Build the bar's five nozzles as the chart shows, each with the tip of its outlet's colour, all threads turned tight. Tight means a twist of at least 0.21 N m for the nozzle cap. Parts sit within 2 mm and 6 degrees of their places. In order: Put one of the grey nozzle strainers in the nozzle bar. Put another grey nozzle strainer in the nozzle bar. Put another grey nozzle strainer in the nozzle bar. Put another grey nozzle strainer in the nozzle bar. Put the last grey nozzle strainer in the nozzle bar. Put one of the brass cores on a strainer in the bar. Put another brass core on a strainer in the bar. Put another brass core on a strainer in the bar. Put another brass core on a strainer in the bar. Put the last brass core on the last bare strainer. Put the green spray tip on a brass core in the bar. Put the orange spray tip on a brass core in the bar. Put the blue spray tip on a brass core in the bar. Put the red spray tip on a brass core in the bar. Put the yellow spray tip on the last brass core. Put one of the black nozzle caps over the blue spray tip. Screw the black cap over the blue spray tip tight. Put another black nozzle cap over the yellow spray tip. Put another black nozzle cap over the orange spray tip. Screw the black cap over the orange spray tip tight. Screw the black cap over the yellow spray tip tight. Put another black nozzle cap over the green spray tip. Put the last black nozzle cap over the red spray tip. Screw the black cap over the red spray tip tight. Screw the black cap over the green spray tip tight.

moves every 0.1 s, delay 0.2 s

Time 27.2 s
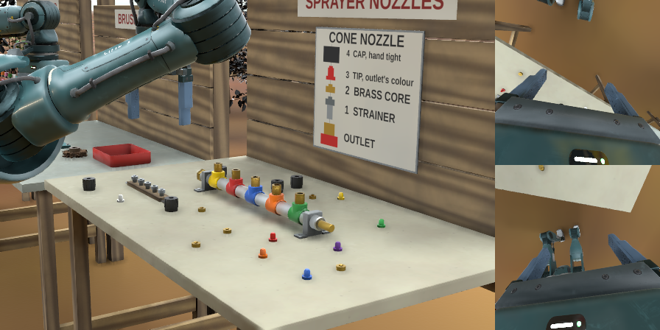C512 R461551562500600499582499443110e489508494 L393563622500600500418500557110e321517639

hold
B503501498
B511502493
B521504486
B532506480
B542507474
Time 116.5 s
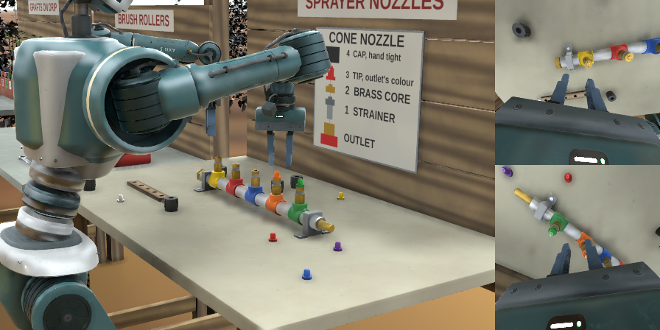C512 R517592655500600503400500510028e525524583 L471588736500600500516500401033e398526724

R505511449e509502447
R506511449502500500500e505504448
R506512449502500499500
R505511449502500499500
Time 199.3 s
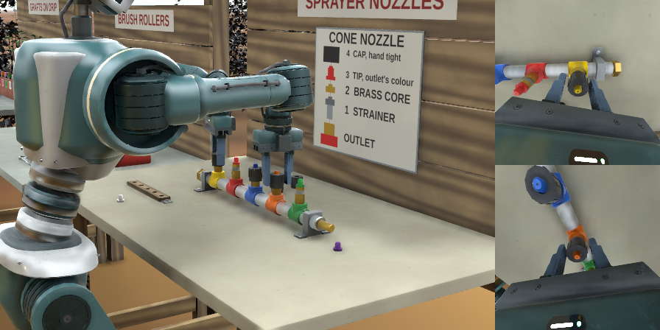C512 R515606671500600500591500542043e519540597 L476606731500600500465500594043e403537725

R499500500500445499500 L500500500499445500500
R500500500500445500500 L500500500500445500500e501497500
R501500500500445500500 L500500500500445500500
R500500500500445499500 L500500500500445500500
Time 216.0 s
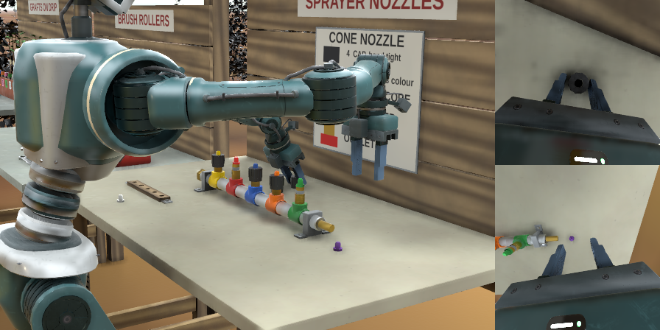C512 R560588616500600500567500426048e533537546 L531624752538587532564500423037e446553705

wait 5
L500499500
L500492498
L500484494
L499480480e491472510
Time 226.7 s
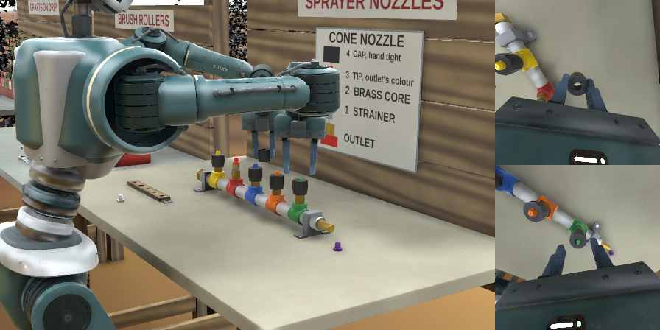C512 R527594650500600499598500482048e530539576 L506600727502598518600499496032e433525713

L473476472499477500500
L478491477500482500500
L484507484500487501500
L492513492499493501500
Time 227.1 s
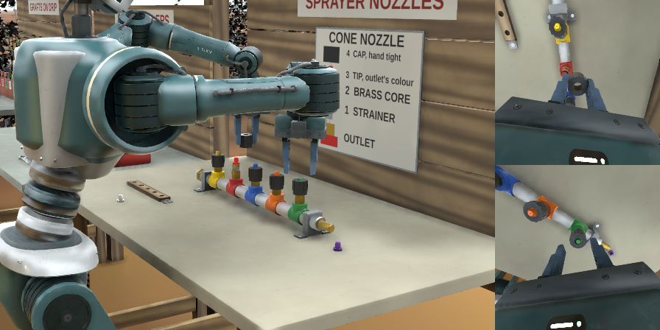C512 R528594650500600499598500482048e530539576 L494588714496598517595499530032e425516715

L498512497
L500507499
hold
hold
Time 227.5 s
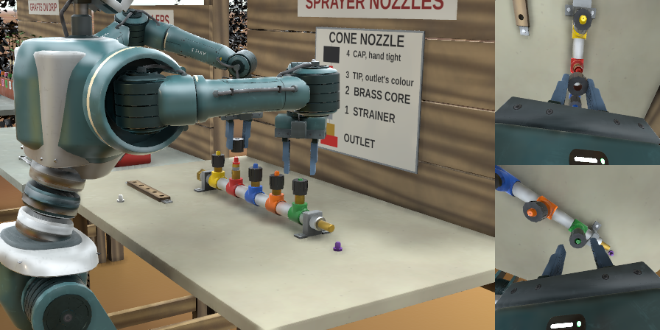C512 R528594650500600499598500482048e530539576 L489592709493599516591500542032e424516715

R501508501 L499502505
R502516502501499500500 L498504509
R501521502 L499505508
R501520501500499499500 L499506505
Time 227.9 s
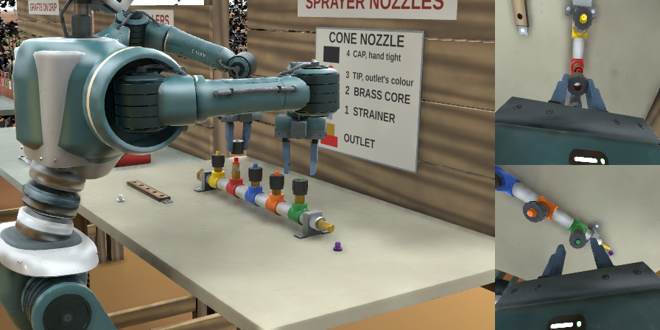C512 R528595650500600500598500482048e530539576 L489593710493599516591500542032e423516715

R500515500 L500510502e502502500
R500508500500500500500 L500515501e504503499
L500517500
R500501500 L500516500
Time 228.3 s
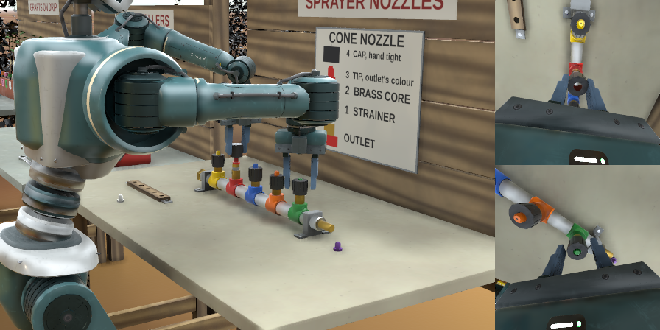C512 R528603651500600500599500483048e530543576 L489596712493599516591500542032e423518716

L500513499
L500510500
L500507500
L500505500
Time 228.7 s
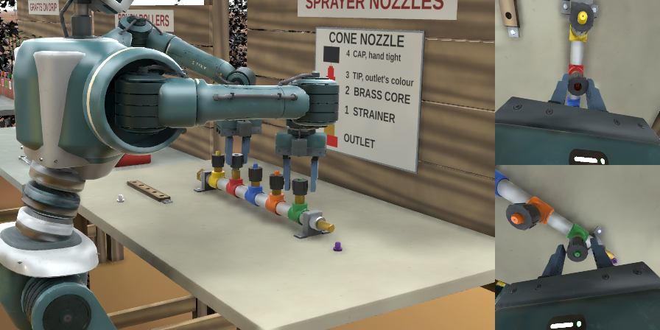C512 R528604651500600500599500483048e530544576 L489603712493599516591500542032e425520716

L501503500
hold
hold
L501502500500500500517
L501500500
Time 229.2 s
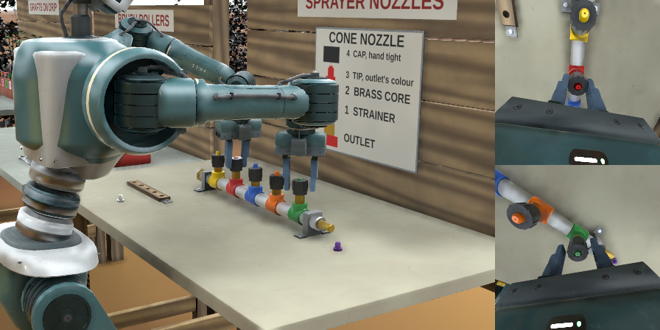C512 R528604651500600500599500483048e530544576 L489604712493598516591500542031e425521716

hold
L500499500499499499500
L500499499495490497500
L500500499491480495500
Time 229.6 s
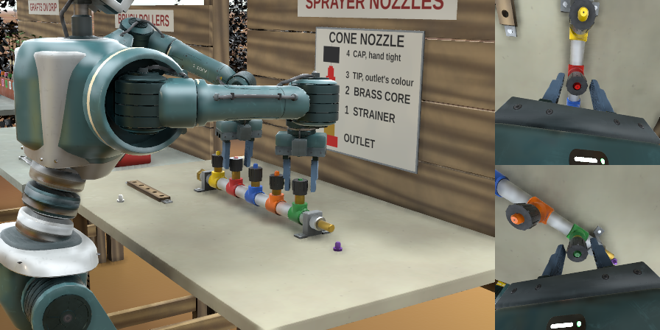C512 R528604651500600500599500483048e530544576 L489604712493599516591500542048e425521716

L500501500490470494500
L500501500492464494500
L501501500496466496500
L500501499499472498500
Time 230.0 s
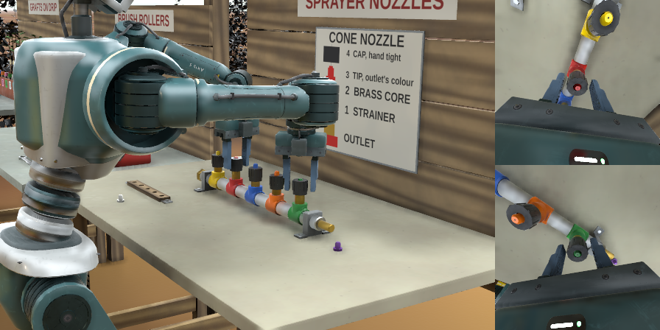C512 R528604651500600500599500483048e530544576 L489604712498600503571500570048e421523718

L500501500500484499500
L500500500500495500500
L500500500
hold
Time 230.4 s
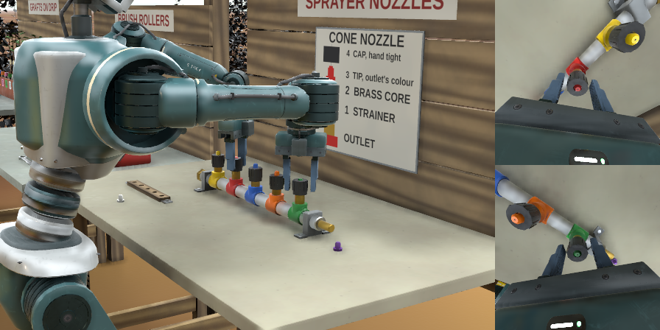C512 R528604651500600500599500483048e530544576 L489605712501600500544500590048e420523719

R500500500500500500460 L500500500500500500460
R500500500500500500460 L500500500500500500460
R500500500500500500460 L500500500500500500460
R500500500500500500461 L500500500500500500464
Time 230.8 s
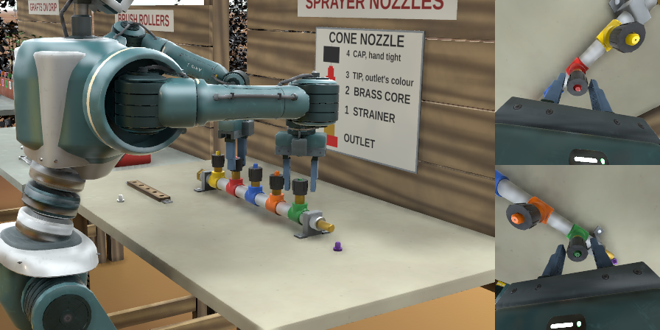C512 R528604651500600500599500483044e530544576 L489605712500600500544500590040e420523719

R501500500500504500500 L500500501500504500500
R501501500500523500500 L500501501500523500500e500499500
R501501500500543500500 L500501501500543500500
R501501500500553500500 L500501501501553500500
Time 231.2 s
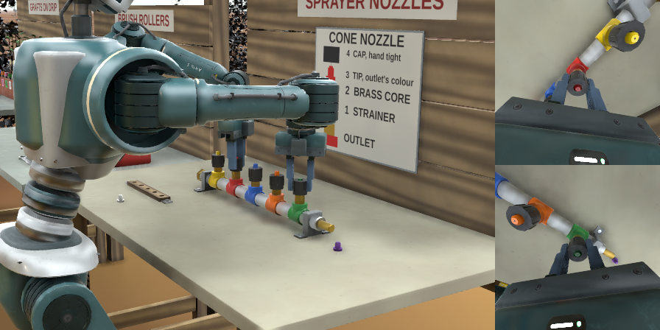C512 R528604651500600500597500477032e530544576 L489605711500600500550500587032e420523719

R500501500500555501500 L500501501501555500500
R500501500500555501500 L500501501501555500500
R500501501500555501500 L500501501501555500500
R500501501500555501500 L501501502501555500500
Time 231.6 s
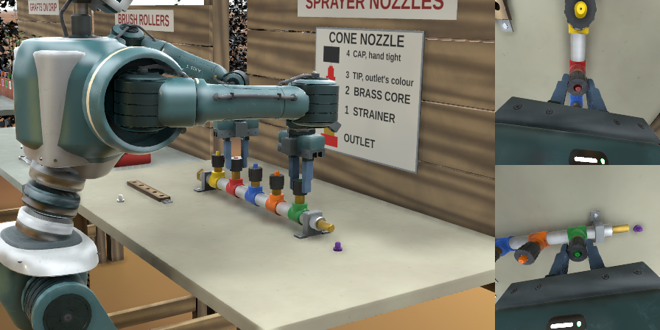C512 R528604651500600500553500415031e530544576 L489605711500600500596500527032e419525720

R500501501501555501500 L501501502501555500500e501502500
R500501501501555501500 L501501501501555500500
R500501501501555501500 L502501501501555500500
R500501502501555501500 L502501501501555499500
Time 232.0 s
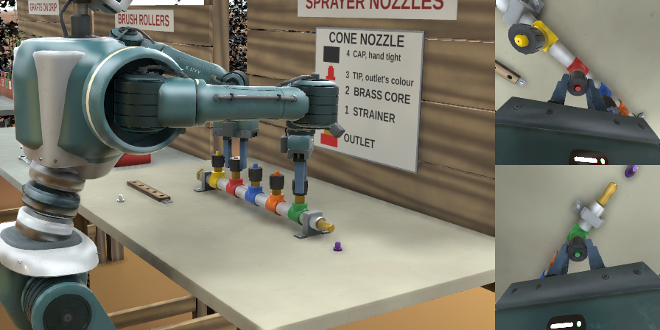C512 R528604651501600499474500403031e530545576 L489605711500600499585500448032e418527720

R500501502501555501500 L502501501501555499500
R500501502501555500500 L502501501501555500500e501501500
R500501502501555500500 L502501500501555500500
R501501502501555500500 L502501500501556499500
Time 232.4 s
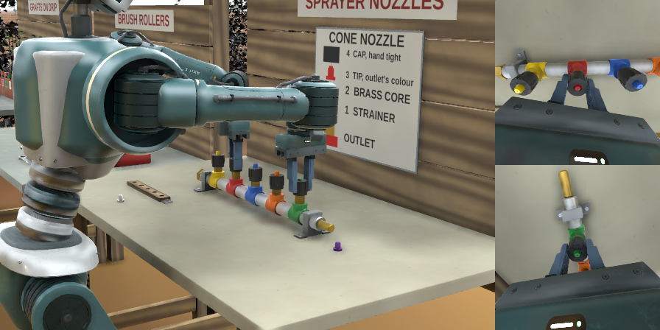C512 R528604651500600499412500453031e530545576 L488605712500600499520500402032e418529721

R501501502501555500500 L502501500501556499500
R501501502501555500500 L502501500501555499500
R501501502501555500500e500499499 L502501499500555499500e500501500
R501501502501556500500 L502501499500555499500
